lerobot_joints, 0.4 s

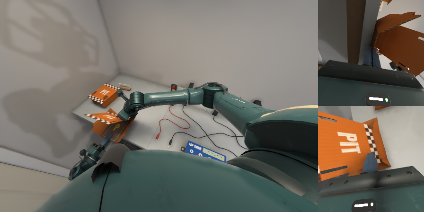R joints 63 21 -86 95 -133 54 35, 495 50 106, 38 44 -81, 71 -70 -5, 0. L joints -7 9 0 75 -62 51 -28, 454 152 3, 71 -71 -1, 0 -1 100, 1. Torso joints 463. Base. Camera 103 -26 588, 62 -22 -75, -33 -94 0
{"right_j1.pos": 62.7, "right_j2.pos": 21.4, "right_j3.pos": -86.1, "right_j4.pos": 94.9, "right_j5.pos": -133.3, "right_j6.pos": 53.9, "right_j7.pos": 35.5, "right_grip.pos": 0, "left_j1.pos": -6.5, "left_j2.pos": 9.5, "left_j3.pos": 0.4, "left_j4.pos": 74.7, "left_j5.pos": -61.9, "left_j6.pos": 51.3, "left_j7.pos": -28.4, "left_grip.pos": 1, "t1.pos": 463.4, "forward.pos": 0.0, "left.pos": 0.0, "turn_left.pos": 0.0}

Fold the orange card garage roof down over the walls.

{"right_j1.pos": 62.3, "right_j2.pos": 21.4, "right_j3.pos": -86.3, "right_j4.pos": 94.4, "right_j5.pos": -133.5, "right_j6.pos": 53.4, "right_j7.pos": 35.2, "right_grip.pos": 0, "left_j1.pos": -6.5, "left_j2.pos": 9.0, "left_j3.pos": 0.9, "left_j4.pos": 74.6, "left_j5.pos": -62.4, "left_j6.pos": 51.6, "left_j7.pos": -28.2, "left_grip.pos": 0, "t1.pos": 464.2, "forward.pos": 0.0, "left.pos": 0.1, "turn_left.pos": 0.0}
